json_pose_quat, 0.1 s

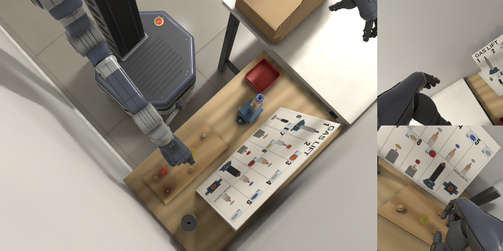R 502 -252 57, 2 0 -100, 100 -7 2, 17, tips 17 24 106, 17 69 108, 6 44 74, -10 40 66, -21 39 60. L 618 274 406, 0 0 -100, -100 0 0, 96, tips 15 12 123, 21 -106 124, 4 -106 125, -13 -107 122, -28 -104 102. Camera 613 -333 1351, -12 13 -98, 73 68 0
{"right": {"position": [0.502, -0.252, 0.057], "rotation": [0.006, 0.733, 0.681, 0.010], "gripper": 0.017, "thumb": [0.017, 0.024, 0.106], "index": [0.017, 0.069, 0.108], "middle": [0.006, 0.044, 0.074], "ring": [-0.010, 0.040, 0.066], "little": [-0.021, 0.039, 0.060]}, "left": {"position": [0.618, 0.274, 0.406], "rotation": [0.000, 0.707, -0.707, -0.001], "gripper": 0.096, "thumb": [0.015, 0.012, 0.123], "index": [0.021, -0.106, 0.124], "middle": [0.004, -0.106, 0.125], "ring": [-0.013, -0.107, 0.122], "little": [-0.028, -0.104, 0.102]}}

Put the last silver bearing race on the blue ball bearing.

{"right": {"position": [0.495, -0.277, 0.038], "rotation": [0.010, 0.736, 0.677, 0.010], "little": [-0.021, 0.039, 0.059]}}
